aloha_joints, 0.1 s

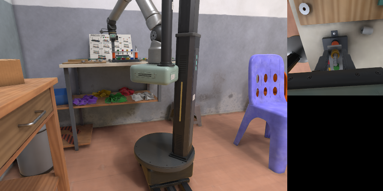R joints 19 29 2 92 -2 59 119, 560 -163 905, -1 -1 -100, 71 -71 0, 32. Torso joints 421. Base. Camera -402 906 876, 51 -82 -26, -85 -52 -1
[0.331, 0.511, 0.042, 1.609, -0.035, 1.025, 2.077, 0.29, 0.421, 0.000, 0.000, 0.000]

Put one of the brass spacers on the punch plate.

[0.331, 0.511, 0.042, 1.609, -0.035, 1.026, 2.076, 0.29, 0.421, 0.000, 0.000, 0.000]
